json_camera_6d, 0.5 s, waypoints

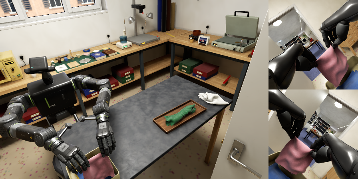R -210 326 683, 58 80 16, 64 -32 -70, 0, tips 14 44 122, 23 54 126, 4 53 125, -13 47 122, -27 49 110. L -135 290 727, 20 98 -6, -15 9 98, 0, tips 14 -40 126, 20 -54 127, 4 -53 127, -13 -47 122, -28 -49 109. Base. Camera 823, -8 -84 -54
{"right": {"position": [-0.210, 0.326, 0.683], "rotation": [0.510, -0.507, 0.695, 0.637, -0.321, -0.701], "gripper": 0.000, "thumb": [0.014, 0.044, 0.122], "index": [0.023, 0.054, 0.126], "middle": [0.004, 0.053, 0.125], "ring": [-0.013, 0.047, 0.122], "little": [-0.027, 0.049, 0.110]}, "left": {"position": [-0.135, 0.290, 0.727], "rotation": [-0.969, 0.185, -0.162, -0.147, 0.095, 0.985], "gripper": 0.000, "thumb": [0.014, -0.040, 0.126], "index": [0.020, -0.054, 0.127], "middle": [0.004, -0.053, 0.127], "ring": [-0.013, -0.047, 0.122], "little": [-0.028, -0.049, 0.109]}, "base": [0.000, 0.000, 0.000]}

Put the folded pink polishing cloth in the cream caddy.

{"right": {"position": [-0.215, 0.335, 0.699], "rotation": [0.509, -0.508, 0.695, 0.637, -0.321, -0.701], "gripper": 0.000, "thumb": [0.020, 0.072, 0.107], "index": [0.019, 0.032, 0.116], "middle": [0.005, 0.043, 0.120], "ring": [-0.013, 0.048, 0.122], "little": [-0.027, 0.050, 0.110]}, "left": {"position": [-0.140, 0.299, 0.743], "rotation": [-0.969, 0.186, -0.162, -0.146, 0.095, 0.985], "gripper": 0.000, "thumb": [0.020, -0.080, 0.105], "index": [0.019, -0.031, 0.116], "middle": [0.005, -0.040, 0.120], "ring": [-0.013, -0.047, 0.122], "little": [-0.028, -0.049, 0.109]}, "base": [0.000, 0.000, 0.000]}
